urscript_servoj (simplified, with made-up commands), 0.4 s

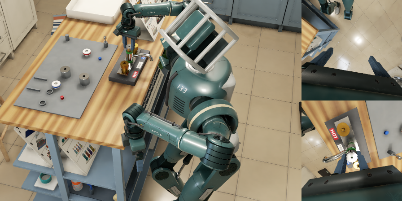R joints 92 122 -86 122 -88 96 -50, 204 -522 139, 0 0 -100, 77 -64 0, 31. L joints -26 128 45 123 125 -83 53, 343 236 257, 0 0 -100, 0 100 0, 110. Torso joints 404. Base. Camera 529 1164 1485, -18 -68 -71, -97 25 0
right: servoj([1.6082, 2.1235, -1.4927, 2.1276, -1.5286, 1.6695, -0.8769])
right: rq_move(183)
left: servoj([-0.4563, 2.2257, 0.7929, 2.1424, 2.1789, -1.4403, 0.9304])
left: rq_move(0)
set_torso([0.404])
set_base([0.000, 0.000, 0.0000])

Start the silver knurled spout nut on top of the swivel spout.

right: servoj([1.6016, 2.1264, -1.5122, 2.1302, -1.5396, 1.6455, -0.8775])
right: rq_move(196)
set_base([0.000, 0.000, 0.0004])
